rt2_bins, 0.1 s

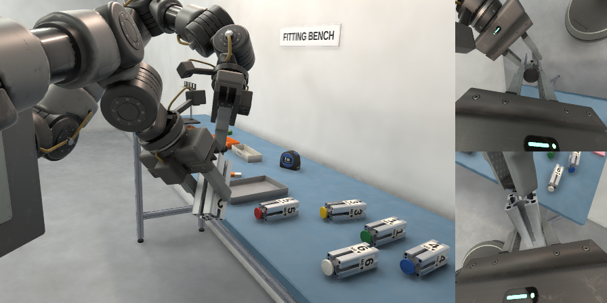R 467 202 194, 33 52 -79, 95 -17 28, 40. L 457 255 259, 11 -63 -77, -35 70 -62, 29. Camera 692 -336 419, -34 91 -26, 94 35 2

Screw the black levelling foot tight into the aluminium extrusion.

0 128 128 128 128 128 128 186 128 128 128 128 128 128 153
